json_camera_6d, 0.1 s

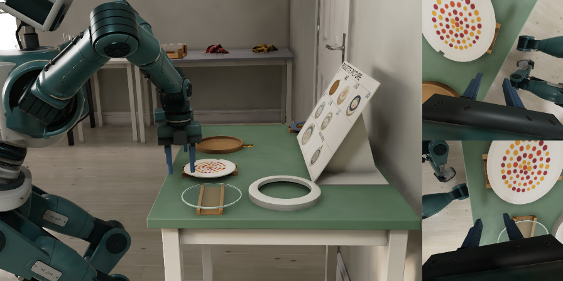R -78 73 1186, 4 96 29, 99 -7 10, 46. L -105 23 1348, 4 95 30, -99 7 -11, 46. Base. Camera 468, -4 -95 -29
{"right": {"position": [-0.078, 0.073, 1.186], "rotation": [-0.117, -0.281, 0.953, 0.992, -0.069, 0.102], "gripper": 0.046}, "left": {"position": [-0.105, 0.023, 1.348], "rotation": [0.123, 0.296, -0.947, -0.992, 0.071, -0.106], "gripper": 0.046}, "base": [0.000, 0.000, 0.000]}

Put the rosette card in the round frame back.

{"right": {"position": [-0.078, 0.073, 1.186], "rotation": [-0.117, -0.281, 0.952, 0.992, -0.070, 0.102], "gripper": 0.046}, "left": {"position": [-0.105, 0.023, 1.348], "rotation": [0.123, 0.296, -0.947, -0.992, 0.071, -0.106], "gripper": 0.046}, "base": [0.028, -0.026, 0.050]}
